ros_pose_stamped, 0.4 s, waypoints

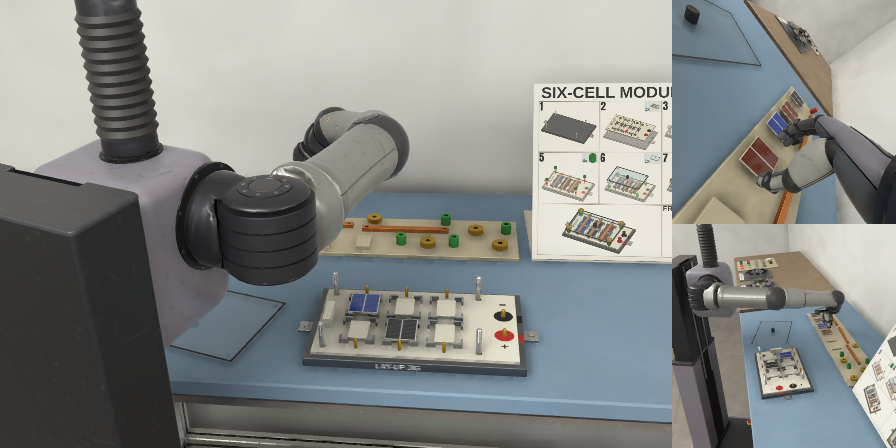R 522 134 50, -1 3 -100, -33 94 3, 50, tips 13 8 105, 20 70 105, 6 70 106, -8 34 56. Base. Camera -557 -611 694, 77 45 -45, 48 -87 -5
pose: {position: {x: 0.5224, y: 0.1337, z: 0.0496}, orientation: {x: 0.166, y: -0.986, z: -0.015, w: 0.001}}
gripper: {position: 0.0497}
thumb: {thumb_x: 0.0127, thumb_y: 0.0079, thumb_z: 0.1048}
index: {index_x: 0.0196, index_y: 0.0700, index_z: 0.1050}
middle: {middle_x: 0.0056, middle_y: 0.0703, middle_z: 0.1056}
ring: {ring_x: -0.0082, ring_y: 0.0335, ring_z: 0.0556}
base: {forward: 0.0000, left: 0.0000, turn_left: 0.000}

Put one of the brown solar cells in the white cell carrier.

pose: {position: {x: 0.5193, y: 0.1336, z: 0.0220}, orientation: {x: 0.175, y: -0.984, z: -0.011, w: 0.004}}
gripper: {position: 0.0499}
thumb: {thumb_x: 0.0126, thumb_y: 0.0084, thumb_z: 0.1048}
index: {index_x: 0.0196, index_y: 0.0698, index_z: 0.1050}
middle: {middle_x: 0.0056, middle_y: 0.0712, middle_z: 0.1056}
ring: {ring_x: -0.0082, ring_y: 0.0337, ring_z: 0.0552}
base: {forward: -0.0001, left: -0.0001, turn_left: 0.000}
